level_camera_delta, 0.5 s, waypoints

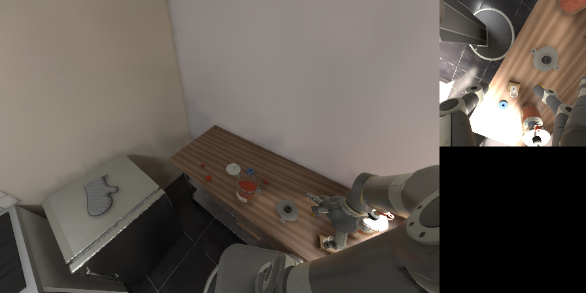R 411 634 198, 0 100 0, 16 0 99, 93, tips 0 -62 176, 30 125 157, 0 54 178, -30 125 157. Base. Camera 883, 0 69 72, 100 0 0

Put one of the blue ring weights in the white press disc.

R596542431500585500492t500506500i500500501m500499500r500500501 B500500499
